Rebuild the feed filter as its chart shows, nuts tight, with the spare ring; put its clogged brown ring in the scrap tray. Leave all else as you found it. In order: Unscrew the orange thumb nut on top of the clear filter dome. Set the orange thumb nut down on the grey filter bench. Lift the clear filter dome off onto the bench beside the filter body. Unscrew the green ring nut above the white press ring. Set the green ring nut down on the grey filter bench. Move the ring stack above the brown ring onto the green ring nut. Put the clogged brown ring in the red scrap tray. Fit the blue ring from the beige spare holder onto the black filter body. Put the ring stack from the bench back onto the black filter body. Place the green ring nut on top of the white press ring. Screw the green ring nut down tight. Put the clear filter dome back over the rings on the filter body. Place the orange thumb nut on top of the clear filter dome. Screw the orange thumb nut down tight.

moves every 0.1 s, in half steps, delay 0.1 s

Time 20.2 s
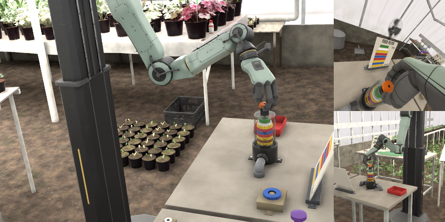C521 R573642614500600500529500404030t520529648i530579649m508578649r487549577e486619668

R501492498500468500500r500500497
R501498498500438500500t502528492i498484496m500488496r500500497
R499498497500426500500r500500497
R498498499501426498500r500501497
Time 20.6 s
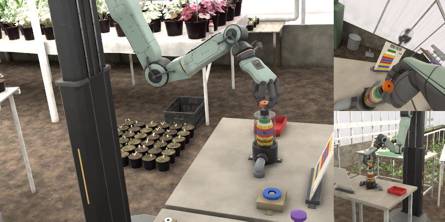C521 R573641614499600500557500418029t520531648i530579650m508578649r487549573e482620667

R500500500501426498500
R500500500500426500500t501525493i499486496m500489496r500501497
R498500499500426500500t501524493m500490496r500501497
R498500499501426498500t501522494i498487496
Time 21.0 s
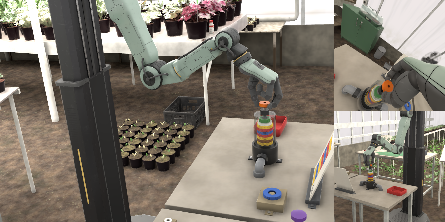C521 R573640614499600499592500461029t520531648i531579650m508578649r487550569e478621663

R499500497503426499500t501521494m499491496r500501498
R498498499502424501500i498488497m499491497
R498498499500422500500i498487496
R498494499501444498500
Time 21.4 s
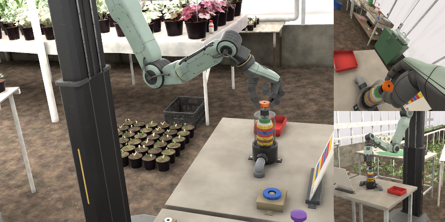C521 R573640614500600499598500517029t520531648i531579650m508578649r487551567e482617654

R499486497503476499500t501522494m500490496
R498480499
R498478499
R498486499
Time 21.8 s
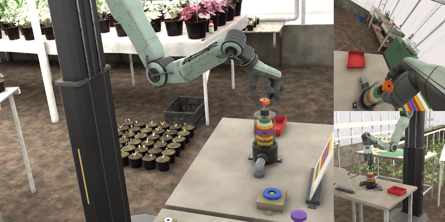C521 R573637614501600500594499535029t520531648i530579650m508578649r487551567e486614649

R500494500t502524494i499486496m500489496
hold
hold
R488494489499502502500
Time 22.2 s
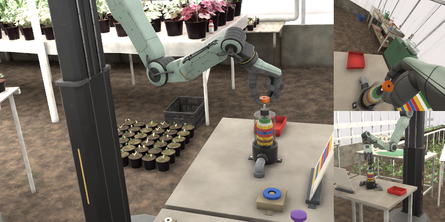C521 R573636613500600500594500535029t520531648i532579650m508578649r487551567e486613648

R476488473500506500500t501522494i497487496m499490496
R458494451500512500500
R442510435500516500500t501521494i498488496
R440536432500518500500
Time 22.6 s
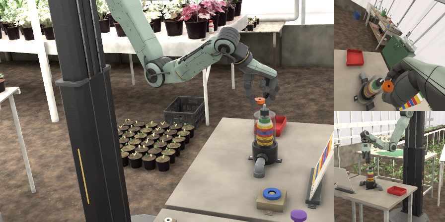C521 R567635606500600500596500528029t519530648i531579650m507578649r487551567e484614647

R442560435500516500500
R450578442499514502500t502523493i498487496
R456586448499514502500
R458588451497512501500t502524493m500489496
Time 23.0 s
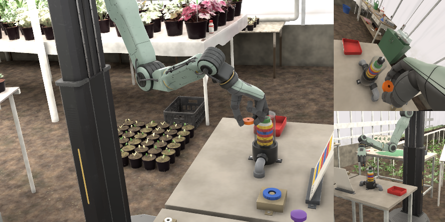C521 R554649592500600501599500517029t519530648i531579650m507578649r487551567e475617646

R456590452498512499500
R457588450498512499500
R458588451497512501500
R457590453497512501500
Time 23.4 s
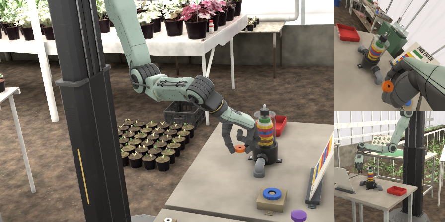C521 R545668581500600501600500507029t519530648i531579650m508578649r487551567e470618646

R460590457497512501500
R470584467498510499500
R484574480
R494554490497502501500
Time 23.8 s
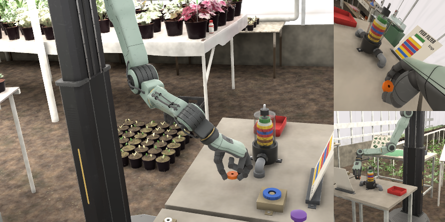C521 R537688572500600501600500500029t519530648i531579650m508578649r487551567e467618643

R499532497
R501514503
Rt502526493
hold
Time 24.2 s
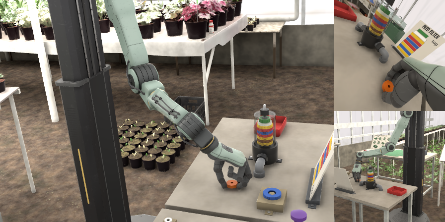C521 R537693571500600499600500499029t519530648i531579650m508577649r487551567e468617641

hold
R501506503502498501500t501513497i499493498m500494498
R501504503t499500500i499500500m500499500
Rt500499500i500501500m500501500
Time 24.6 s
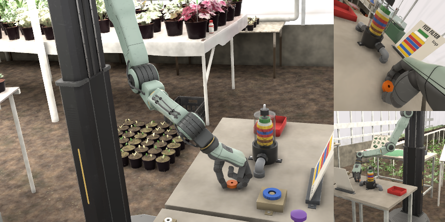C521 R537693571500600500600500500030t519530648i531579650m508578649r487551567e468617641

Ri500501500
R499502502500502500500t501500500i500501500m500501500
Rt500499500i500502500m500501500
Rt500496500i500506500m500505500r500500501
